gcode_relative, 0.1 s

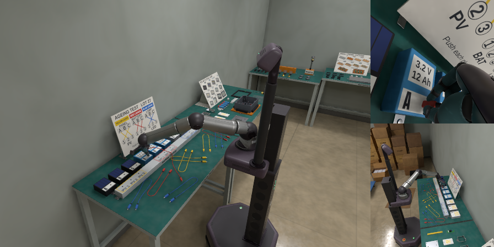R 665 262 60, -16 -37 -92, 93 -36 -2, 0, tips 14 38 124, 16 58 125, 7 45 63, -10 43 56, -22 41 51. Base. Camera -279 1302 1040, 46 -75 -47, -85 -52 0

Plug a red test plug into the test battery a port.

G91 G1 X-0.3 Y-0.4 Z-0.5
M100 (thumb) -1.4 -9.7 5.9
M100 (index) -2.3 8.2 4.9
M100 (middle) 0.0 -0.1 2.0
M100 (ring) 0.1 -1.2 1.2
